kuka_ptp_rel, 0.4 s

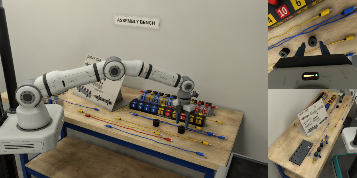R joints -3 69 41 0 70 -34, 806 39 54, 0 0 -100, 61 -80 0, 50. Torso joints 547. Base. Camera 426 -1151 741, 9 92 -38, 100 -9 1

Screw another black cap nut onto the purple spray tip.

PTP_REL {A1 0.12, A2 1.21, A3 0.73, A4 0.00, A5 -1.94, A6 -0.12}
